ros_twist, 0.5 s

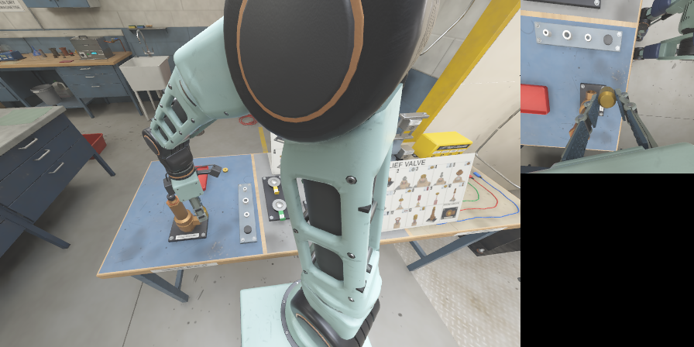R 328 284 1086, 0 0 -100, -94 -35 0, 35. Base. Camera 0 126 1576, 69 -8 -72, -11 -99 0

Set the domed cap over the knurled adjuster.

twist: {linear: {x: 0.034, y: 0.121, z: 0.134}, angular: {x: 0.00, y: -0.01, z: 1.77}}
gripper: {position: 0.024}
cmd_vel: {linear: {x: 0.000, y: 0.000}, angular: {z: 0.000}}
